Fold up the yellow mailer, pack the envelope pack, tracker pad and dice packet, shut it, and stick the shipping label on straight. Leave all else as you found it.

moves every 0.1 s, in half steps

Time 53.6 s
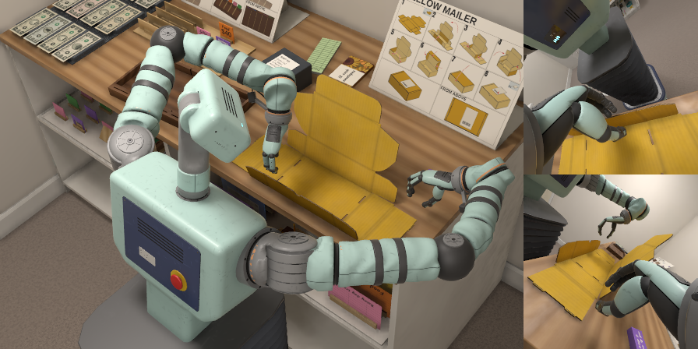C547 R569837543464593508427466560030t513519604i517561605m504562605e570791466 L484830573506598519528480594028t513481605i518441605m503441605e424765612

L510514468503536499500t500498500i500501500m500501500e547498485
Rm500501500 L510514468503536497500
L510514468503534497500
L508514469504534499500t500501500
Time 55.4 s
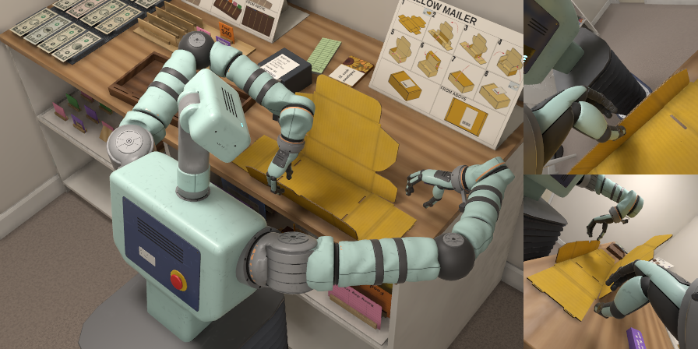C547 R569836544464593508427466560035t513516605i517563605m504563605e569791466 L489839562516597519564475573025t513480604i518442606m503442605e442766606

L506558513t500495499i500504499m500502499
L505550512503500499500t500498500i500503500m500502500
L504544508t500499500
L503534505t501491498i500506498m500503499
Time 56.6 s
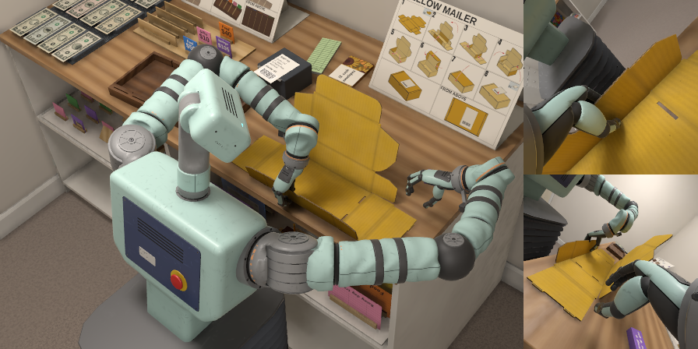C547 R569836544464593508427466560035t513516605i517563605m504563605e569791466 L492854565517597520564474572001t513466602i518454604m503450604e445775606

Lt500503502i500498501m500498501
Lt501493497i500506497m500501499
Lt502480491i499514494m500507497
R498502506497500501500 Lt502479490i499514494m500508497
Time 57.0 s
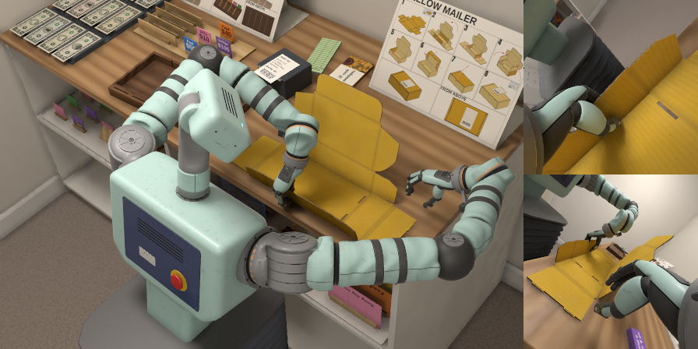C547 R569836544464593508427466560035t513516605i517563605m504563605e569791466 L492853565517597520564474572000t513465602i517454604m503453603e445775606

R512524533494498505500 Lt503478489i499516493m501507497
R523546560491496508500 L498498499497500501500m501507497
R510548566492496506500 L501502503489500507500
R489538560495498503500 L501502504483500514500m500507497
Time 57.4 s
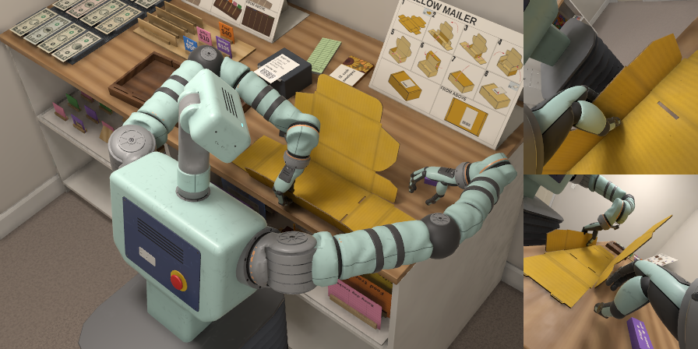C547 R573845554459591502428465560035t513516605i517564605m504563605e565797486 L492854565514598516565479573000t514464602i518454604m504454604e445776606

R471524545 L501504504480500517500
R459514535 L501508504479500519500
R457512530 L501510504479500519500
R459512525 L503512505481500519500
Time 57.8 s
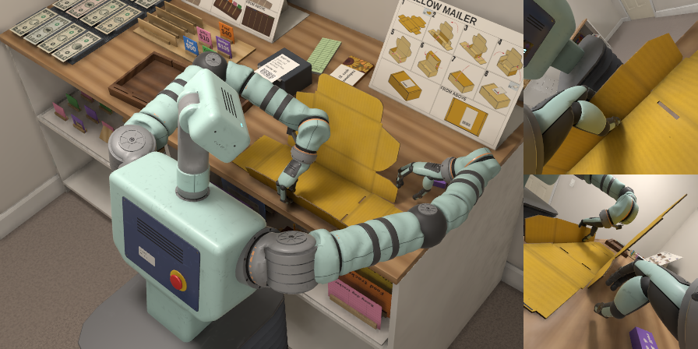C547 R565850563458591501427466560035t513516605i517564605m504563605e562801493 L492854566501600500566499575000t514464602i518455604m503454604e448781605

R463504499503502497500 L501512503488500511500
R466494468509504492500
R466486456509506490500
R463486457510508488500
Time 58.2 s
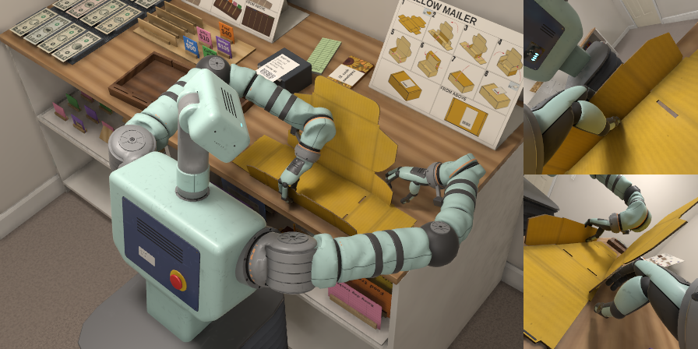C547 R558850559463593506427467560035t513516605i517564605m504563605e567801479 L492854566496600495566506575000t514463602i518454604m503454604e449782604

R457490465511508487500i501499500
R449492475509510486500
R444492491512510481500
R442492505516508476500
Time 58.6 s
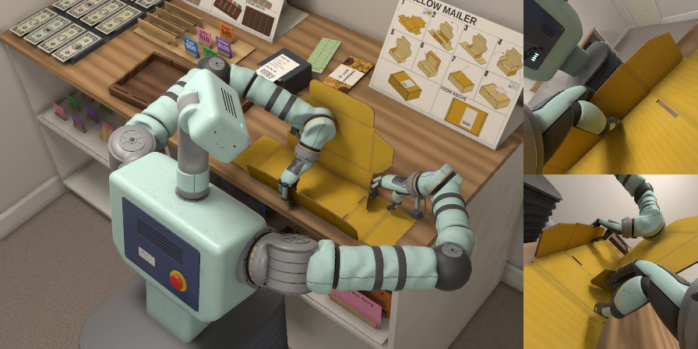C547 R550849554474595515428471563034t513516605i518562605m503563605e569798463 L492854566496600495566506575000t514463602i518454604m503454604e449782604

R448492519514502475500
R456494532511498478500
R465496543509494478500m500501500
R475496540504492480500
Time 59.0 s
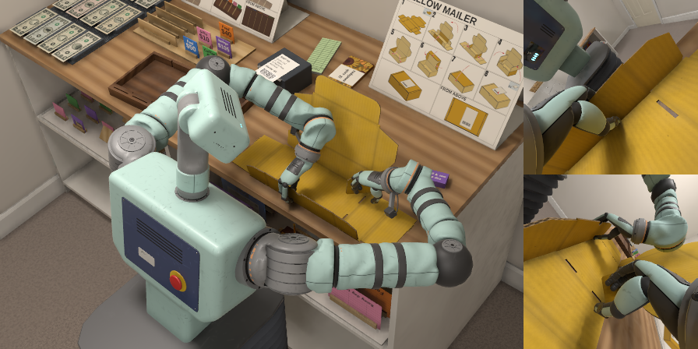C547 R539849560494596526423479560034t513516605i518562605m504562605e569795467 L492854566496600495566506575000t514463602i518454604m503454604e449782604

R479488500492492498500m500502501
R485480455482492515500
R492468434483488522500
R497452430489484522500
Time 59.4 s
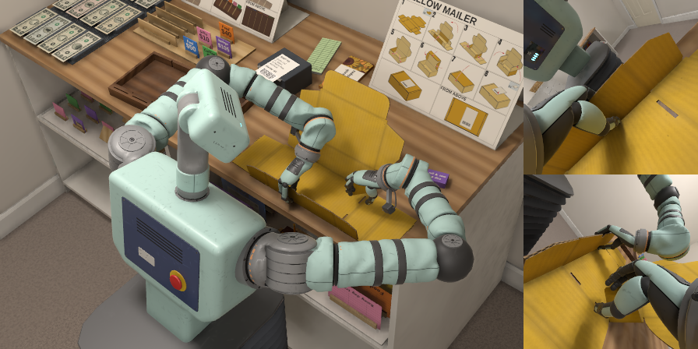C547 R536845554487598517420479557035t513516605i518562605m504564606e569792465 L492854566496600495566506575000t514463602i518454604m503454604e449782604

R502438429496480520500
R502432429503476516500m500499499
R483452423505478512500
R459478418503482509500
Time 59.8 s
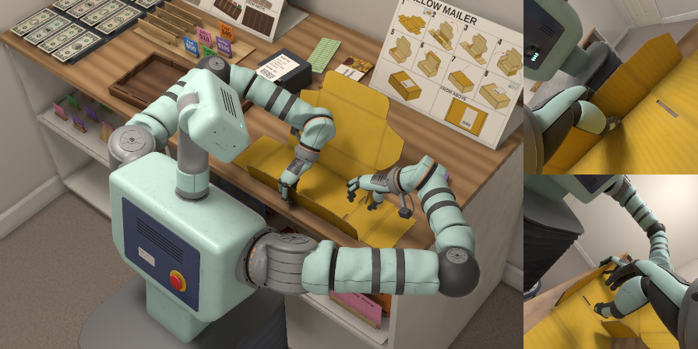C547 R534833537474595514415470544035t513516605i518562605m504563605e569787452 L492854566496600495566506575000t514463602i518454604m503454604e449782604

R447494416502482507500
R445502422500484506500
R465500453
R488498486
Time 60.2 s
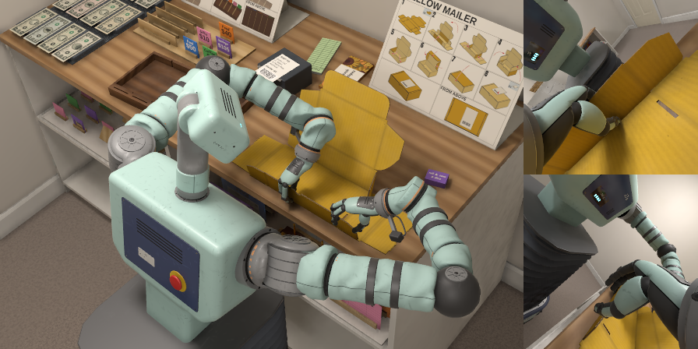C547 R524833522469594513412467535035t513516605i518562605m504563605e566784441 L492854566496600495566506575000t514463602i518454604m503454604e449782604

hold
hold
hold
hold
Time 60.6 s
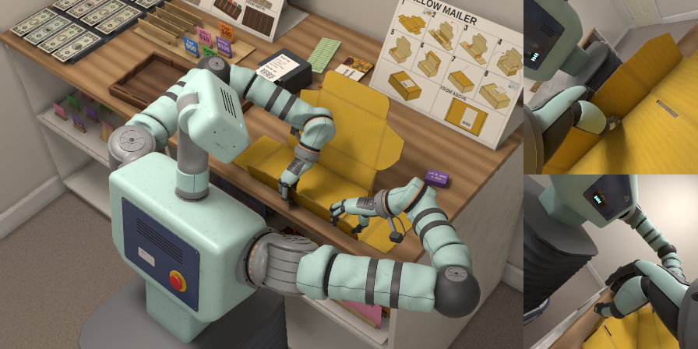C547 R524833522469594513412466535035t513516605i518562605m504563605e566784441 L492854566496600495566506575000t514463602i518454604m503454604e449782604

R499520502
R502544507499502497500
R501550509
R502550507499502497500
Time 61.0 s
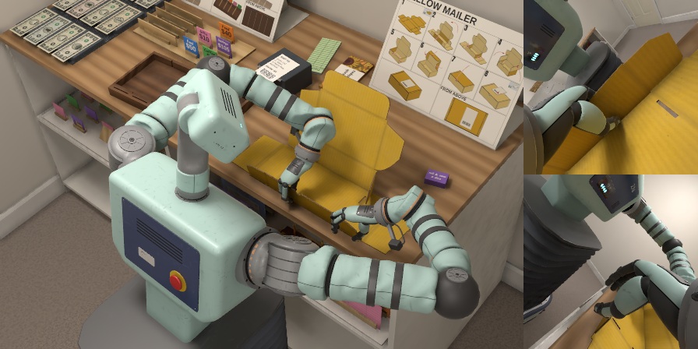C547 R525842523469594512413467536035t513516605i518562605m504563605e567788443 L492854566496600495566506575000t514463602i518454604m503454604e449782604

R504550508499504496500
R506546508499504496500
R517530514499508496500
R529512520497514495500
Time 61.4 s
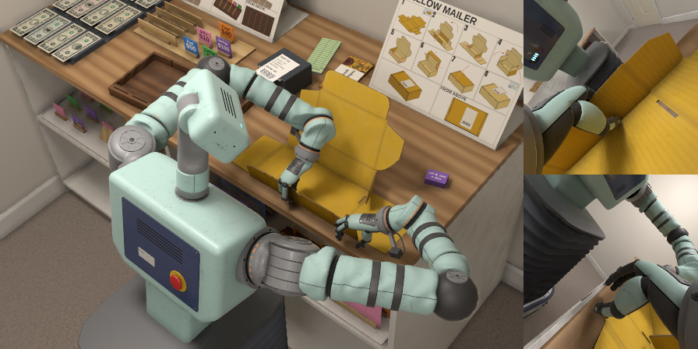C547 R528851526473595513414470540035t513516605i518562605m504563605e567793445 L492854566496600495566506575000t514463602i518454604m503454604e449782604

R536498526497518495500
R534488532498520493500
R525486541496522492500 L496512499
R512486548495526494500
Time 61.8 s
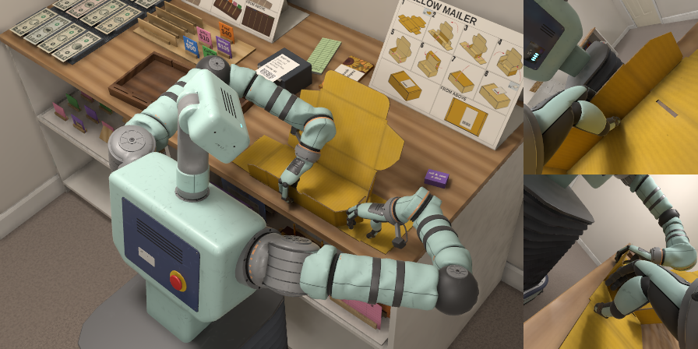C547 R535850534479597514420475554035t513516605i518562605m504563605e568792447 L493854566496600495566506575000t514464602i518454604m503454604e449782604

R494486551494528494500e507486532
R480488548492528493500
R467492544489522496500m499501501
R459494537483516501500
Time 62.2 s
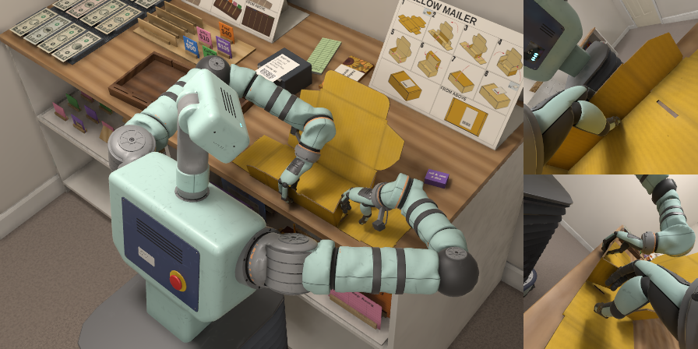C547 R530848544484598509431483570035t513516605i518562605m503563605e569789456 L492854566496600495566506575000t514463602i518454604m503454604e449782604

R451496528482512505500
R456498520484508503500
R501498517501500498500i499502500
R548496513517490493500t500503500i500499500m501497499
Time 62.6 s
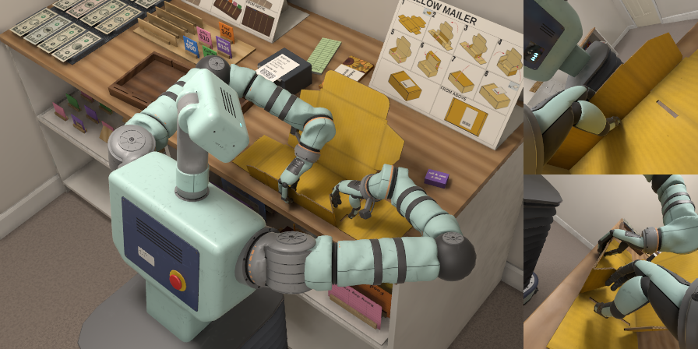C547 R527848548485599505433486572035t513516605i518562605m503564606e570789464 L492854566496600495566506575000t514463602i518454604m503454604e449782604

R569492488523488499500t500505499i500497500
R572486458527490509500t501510498i500493499m500496499
R569482436526494517500t501518495i499488497m500494498
R561482427520500523500t501519495i499488497m500493498
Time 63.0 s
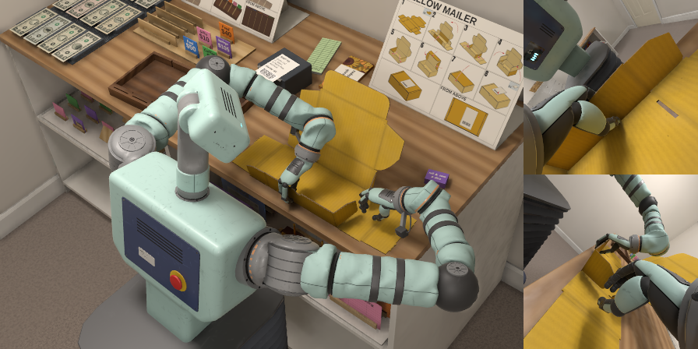C547 R541845541478595521430470564019t513525603i517555604m503559604e568792449 L492854566496600495566506575000t514463602i518454604m503454604e449782604

R540486439509512526500t499497502i500500501m500497501
R520488458500522527500t499493503i501503502m500501501
R505492470494526525500t500501500i500498500m500498500
R499494477491526522500t500496501i500502501m500500501
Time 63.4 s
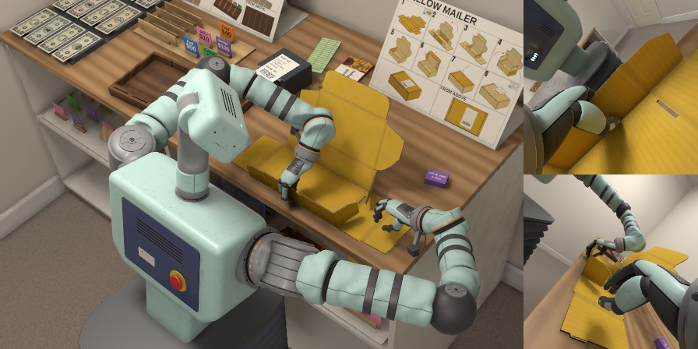C547 R547843530462589527450456574011t513530603i517551604m503555604e565791436 L492854566496600495566506575000t514463602i518454604m503454604e449782604

R495492482489526522500t500501500i500499500m500499500
R492492485488526524500t500496502i500502501m500500501
R492494485489526522500t500499501
R492494485489528522500t500504499i500497499m500498499
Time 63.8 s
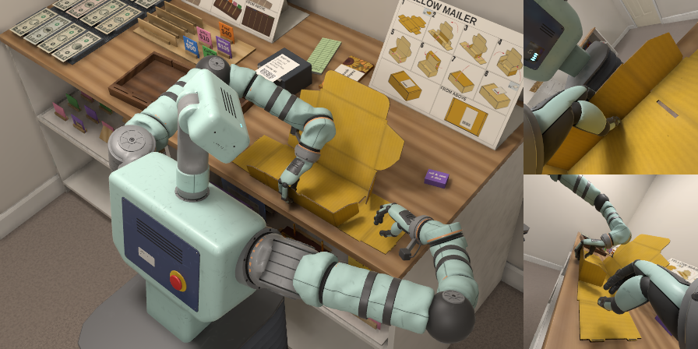C547 R546842527454584528471456585015t513527604i517553605m503555605e563788430 L492854566496600495566506575000t514463602i518454604m503454604e449782604

R492494487487528521500t499500500i501500500m500499500
R492494487487526521500t500504499i500498499m500498499
R492494485489526522500t500498501i500500501m500499501
R492494485489526522500t501500500m500499500
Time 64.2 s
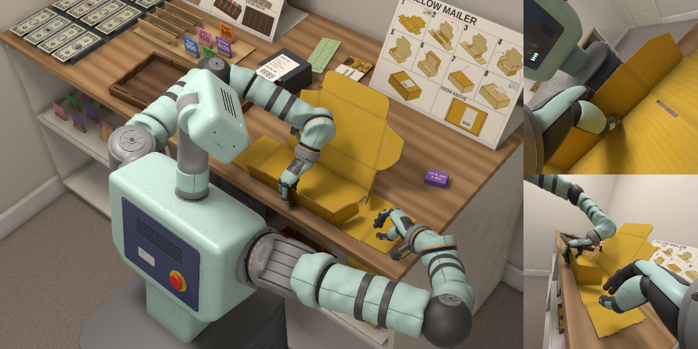C547 R544841524447579530497462593011t513529604i518551605m504553605e560783425 L492854566496600495566506575000t514463602i518454604m503454604e449782604

R490494484487526521500t501506498i500497499m500498499
R490494486487528521500t500499500i500499500m500499500
R492494487490528520500t500503500i500498500m500499500
R492494485490526520500t499497502i500501501
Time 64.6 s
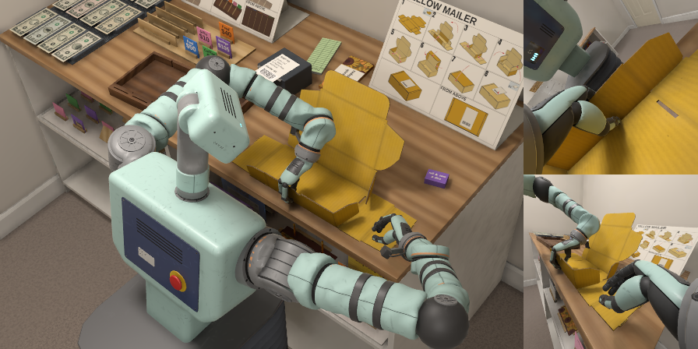C547 R542840520441572536525474593008t513530604i518550605m504552605e557778422 L492854566496600495566506575000t514463602i518454604m503454604e449782604

R490494484487526521500t499500500i500499500
R490494484487526521500t500506498i500495498m500497499
R490494484489528522500t500501500i500499500m500501500
R490494484489528522500t500503500i500498500m500499500
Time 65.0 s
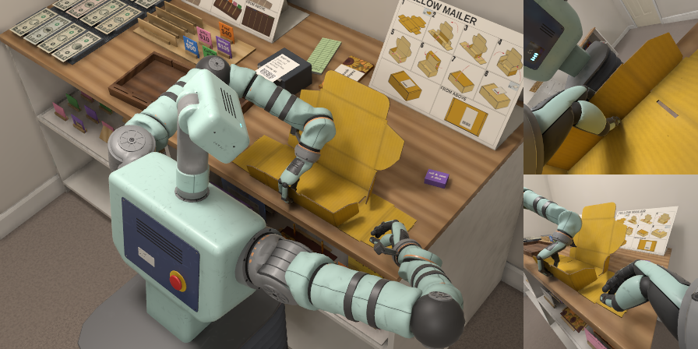C547 R541839517438566542548489587004t513533603i518548605m504551605e554772419 L492854566496600495566506575000t514463602i518454604m503454604e449782604

R490494484489526522500t500497501i500502501m500499501
R490494486490524520500t500501500i500499500m500499500
R492494491493516510500t500498500i500501500m500498500
R495496496497506503500
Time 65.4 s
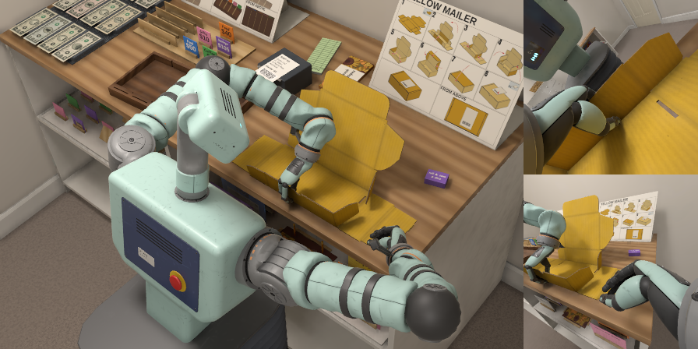C547 R540838515437562547560501580004t513532604i518548605m504550605e552766419 L492854566496600495566506575000t514463602i518454604m503454604e449782604

hold
hold
R497508501499510508500 L497488503491502503500
R497518501500518519500 L498464506484502503500
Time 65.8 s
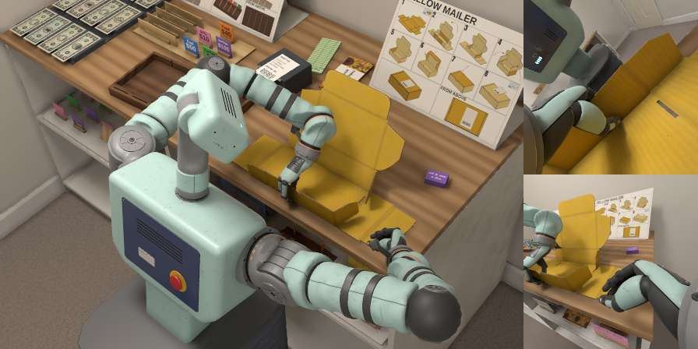C547 R540839515437559550564504577006t513531604i518549605m504549605e552766419 L492852566495599491566511574000t514463602i518454604m503453604e449782604

R498522499500522521500 L502448507480500502500
R498522499498522520500 L504444508480500502500
R496522499498522520500 L505446510480500502500
R498522499498522520500 L507452511481498500500
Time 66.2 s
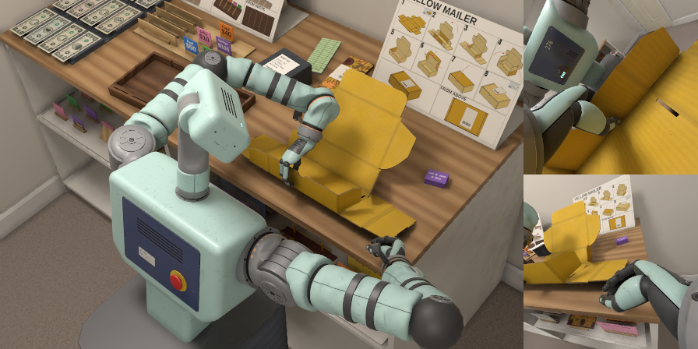C547 R540845515437549560574517565006t513531604i518549605m504549605e553773418 L494840568494597476566522572000t514463602i518454604m503453605e447779605

R501522498498522520500 L504470508487498500500
R503522503498520520500e510526503
R513514519498512512500
R524506537
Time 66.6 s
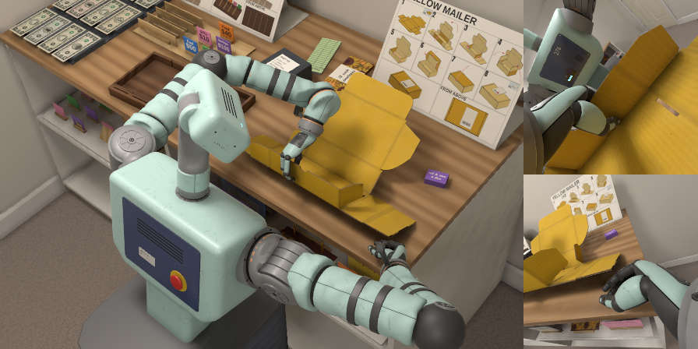C547 R542849519439543566579527556006t513531604i518549605m504549605e555779419 L495838568494596472565525572000t514463602i518454604m503453605e447778605

R528504543500502500500
R526502542 L496502499503500499500
R515498526 L492522493509502499500
L487542488517502499500
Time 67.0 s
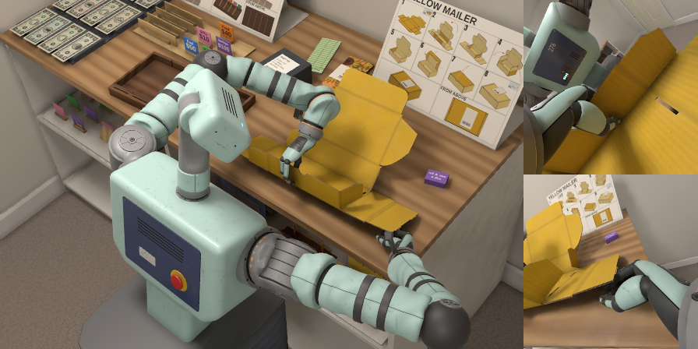C547 R547849526439542567579527555006t513531604i518549605m504549605e559784423 L494842568494597477566521572000t514463602i518454604m503454604e447779605

L488546486520500498500
L489542488518500497500
Rt500499501 L492540493515502499500
Ri500500501 L493536496515502499500
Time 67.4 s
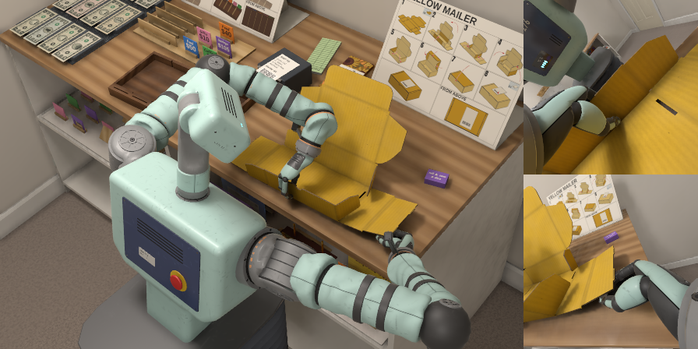C547 R547849526439543567579526555006t513530604i518549605m504549605e559784423 L493851566494599489567512574000t514464602i518454605m503454604e449782604

L495530496511500499500
R498498499 L496522499
Rt501501500 L496516499
Ri500500499
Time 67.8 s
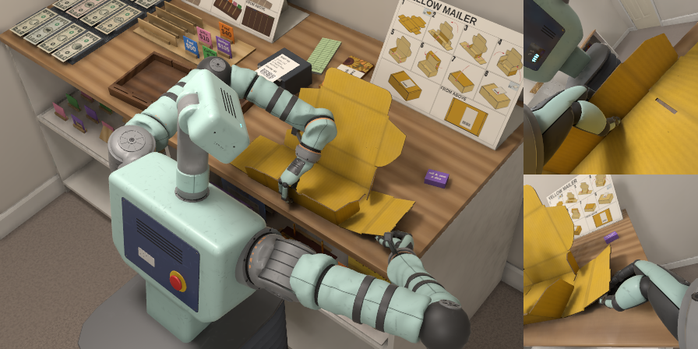C547 R547850526439543567579526555006t512530605i518549606m504549605e559785423 L492854566495600495567508574000t514464602i518454604m503454604e450783603

L496514501500500500500
Rt502501500
Rt502501499
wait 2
R499496502
hold
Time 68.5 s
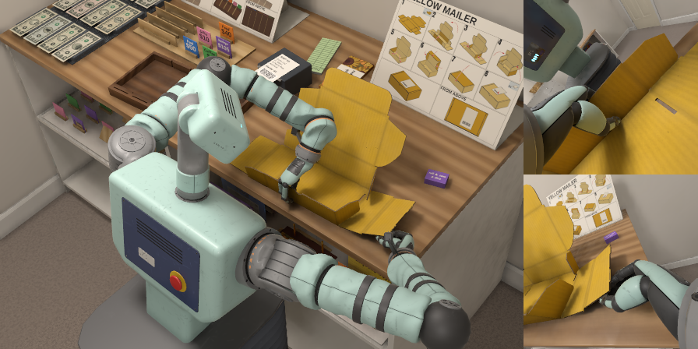C547 R547850526439543567579526555006t512530604i518549605m504549605e559785423 L492854566495600495566507574000t514464602i518454604m503454604e450783603

hold
R501488509502486492500t502500500
R503482516505474483500
R505482516505472478500
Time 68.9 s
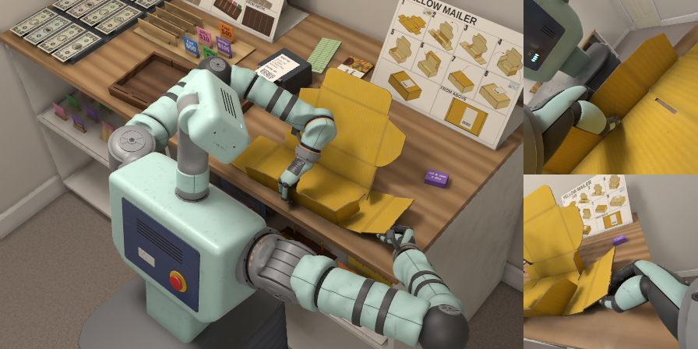C547 R547848528435546560573518566007t513529604i518549605m504549605e559787423 L492854566495600495566507574000t514464602i518454604m503454604e450783603

R505482516505470478500t502499500i500501500m500501500
R503482516506470481500
R500480513506472481500t501498500i500502500m500502500e497538501
R494478511509474478500t500499501e501524504
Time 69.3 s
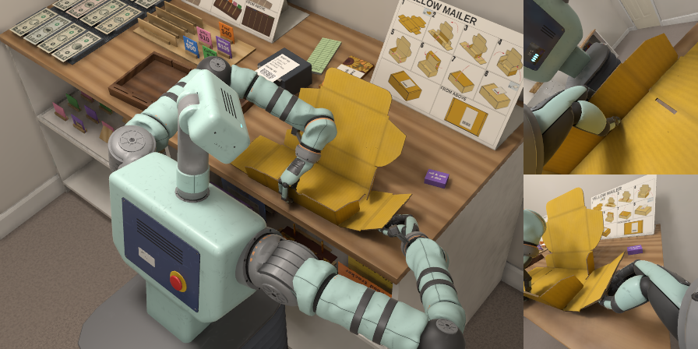C547 R548845530431554548560506579009t514528604i517549605m504550605e558796422 L492854566495600495566507574000t514464602i518454604m503454604e450783603

R491478510509474478500t499498501i500504501m500502501
R487478508509472478500t499499500m500501500
R487478506509472478500t499499500i501504501m500502500
R487480506509474480500
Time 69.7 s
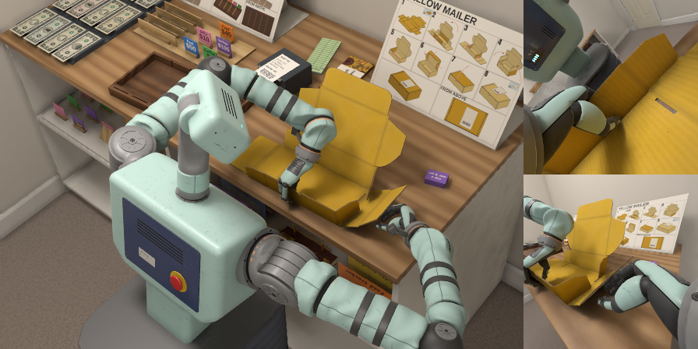C547 R546841531432563537540489591014t513527605i518554606m503552605e558800423 L492854566495600495566507574000t514463602i518454604m503454604e450783604

R485478508509474478500t500498500i501503500m500502500
R485480508511472478500t500498500
R487482508513472479500i500502499m500502500
R489484509513474479500t500498500i500502500m500502500
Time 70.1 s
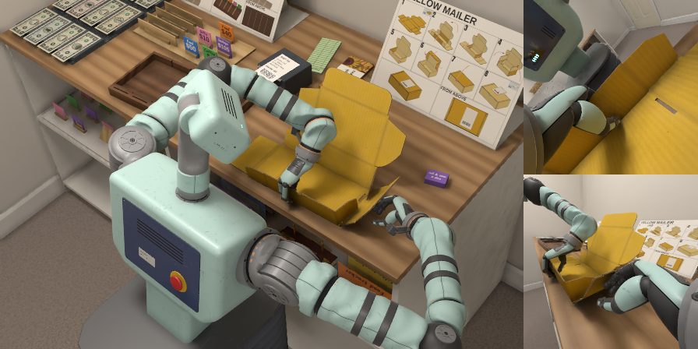C547 R544837532436571530517476595018t513525605i518556605m503554605e558805425 L492854566495600495566507574000t514463602i518454604m503454604e450783604

R490484512514474481500t500498500i500503500m500502500
R490486512514474481500t500497500i500503500m500502500
R488490511515474480500i500503500m500502500
R488488513517474480500t500497500i500504500m500503500
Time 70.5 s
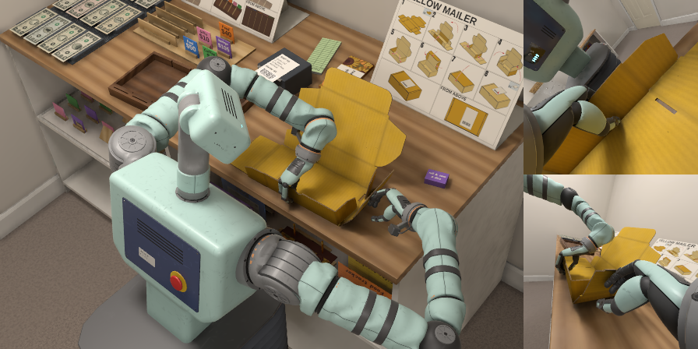C547 R542835535442577526493464593023t513522605i518558605m503557605e559811430 L492854566495600495566507574000t514463602i518454604m503454604e450783604

R488488513516474482500
R488490513518476483500t500496500i500506500m500504500
R484490512519478487500t500497500i500504500m500502500
R476494509516492501500t500493500i500509500m500507500
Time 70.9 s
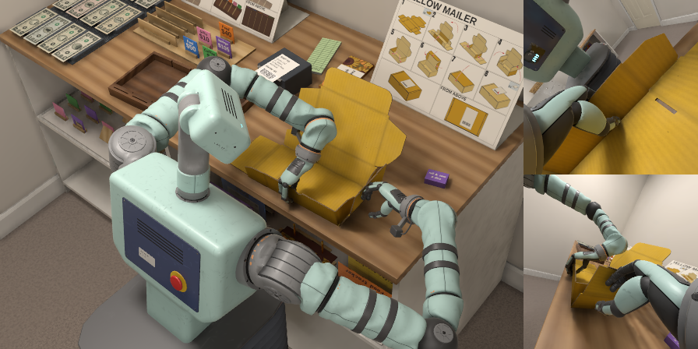C547 R539834537445579528474453584031t513518605i518563605m503560605e559816435 L492854566495600495566507574000t514463602i518454604m503454604e450783604

R468498507514506517500t500497500i500504500m500502500
R467500504509516526500t500493500i500509499m500507500
R470502503505520529500t500498500i500504500m500502500
R472502502505520529500t500493500i500510500m500507500
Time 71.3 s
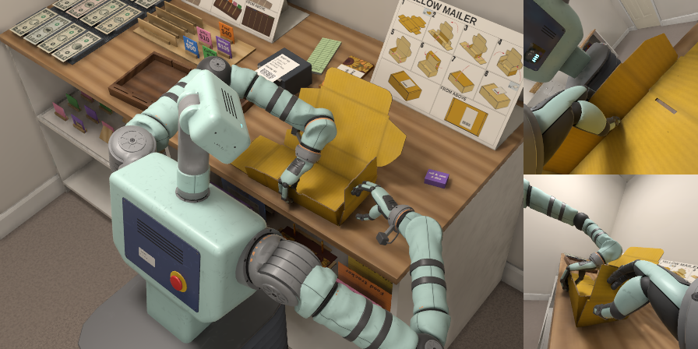C547 R532834538435565540495444583042t512513605i517570605m503566605e554824431 L492854566495600495566507574000t514463602i518454604m503454604e450783604

R472502502505520529500t500498500i500505500m500502500e469530478
R470504503505520529500t500493500i500509499m500507500e467530479
R467504504506520527500t500497500i501504500m500503500
R466506514505516512500t500492500i501508500m500507500
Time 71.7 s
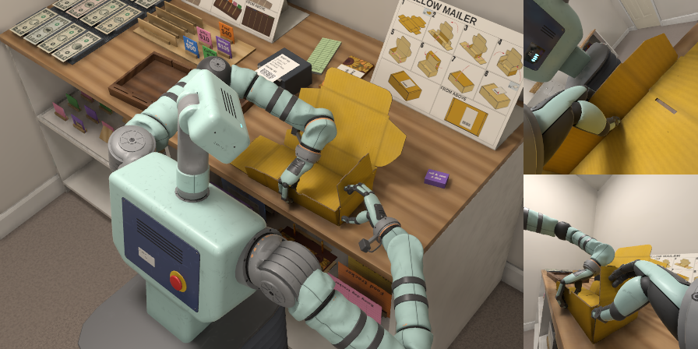C547 R526835539431550552519442579055t512507605i518578605m503572605e546831426 L492854566495600495566507574000t514464602i518454604m503454604e450783603

R465508524499514496500t500497500i501503500m500503500
R466508529494514486500t500492500i500508499m500507500
R463510530491512482500t500497500i500503500m500503500e586388540
R463506524488506484500i500498501m500504501e602342568
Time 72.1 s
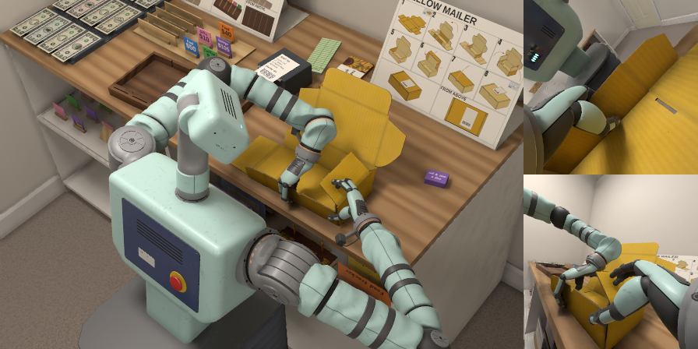C547 R518837545441558556520443580067t512501605i518584605m503577605e556819431 L492854566495600495566507574000t514464602i518454604m503454604e450783603

R486504512484506484500i500494501m500502501e577340575
R500506506480506485500t500498500i500497501e544376565 L496514501
R498506508476502484500t500502500i500495500m500497500
R494508511470500482500t501501500i500498500m499499500
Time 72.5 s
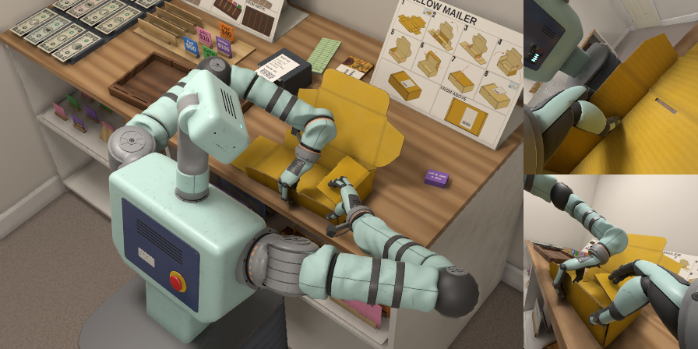C547 R518838546450570551518451585066t512500605i518579606m504579605e568791446 L492854566495600495566507574000t514464602i518454604m503454604e450783603

R495508509473500485500t501505500i500497500m499497500
Rt500504500i500498500m499497500
Rt500504500
Rt500503500i500497500m498495501
Rt500503500 Lt502480490i498515493
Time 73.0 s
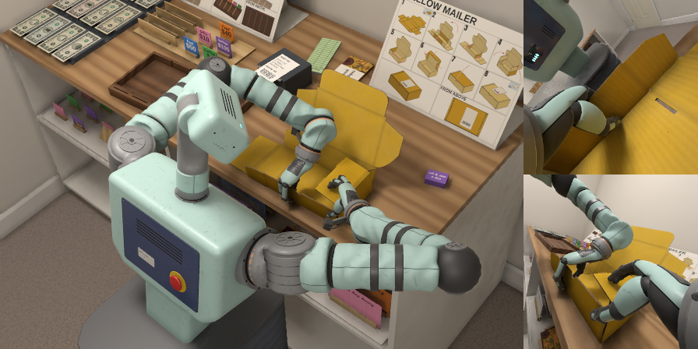C547 R518839547456578544515458590059t513506605i518575605m506580604e569781452 L492854566495600495566507574000t514464602i518454604m503454604e450783603

Ri500498500m498494501 L496512501t501490496i499507497m500503499
Rt500497500i500501500m498496501 L496508501t499500500i499500500m500501500
Rm498495501 L496504501t500501500i498499500m500499500
Rt500497500i500501500m497497501 L496500501t500499500i499500500
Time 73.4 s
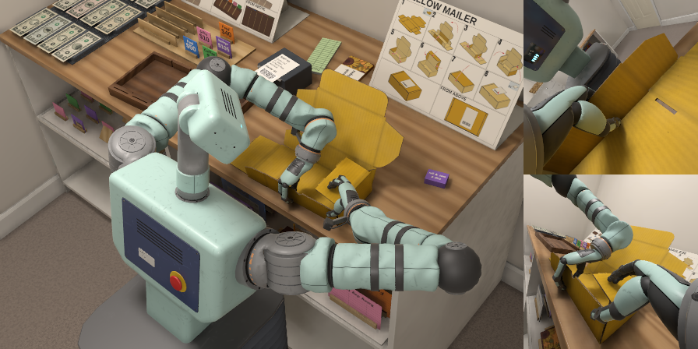C547 R518839547456578544515458590058t513506605i518574606m506579605e569781452 L492854566495600495566507574000t514465603i519453605m503454604e450783604

R497506503496498501500t500498500m497499501 L497494501t500499500i499500500
R497506503496498499500t500503500i500497500m497498501 L498490499m500499500
R496506505499496497500t500504500m498498500 L493474496506498495500t500506500i500493500m500493500
R494506505499496497500 L488450490514494488500t500512501i500488500m500490501
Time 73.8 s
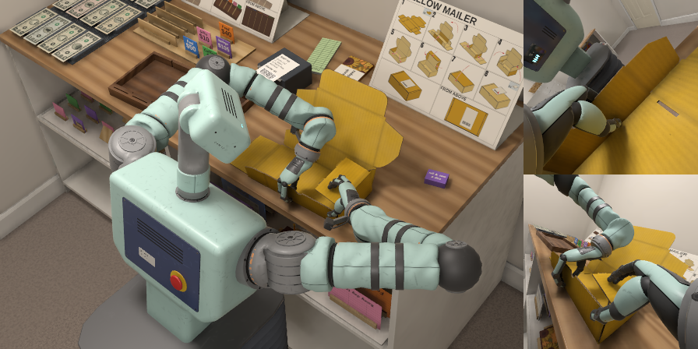C547 R518839547456579543513458590057t513506605i518572605m506579605e569781452 L492852566496600497566505575003t513467603i518452605m503451604e449781604

R494506505t500503500i500498500m498497501 L486432485515492486500t500510501i500493500m500494501
R494506505496496499500t500504500i500497500m498497501 L486422485512496489500t500508501i500495500m500495501e475440505
R496506505499496497500 L495414496506494489500t499506500i500496500m500495500e474440502
R496506505499496497500m498496501 L509410511500488487500t499505500i500495500m500494500
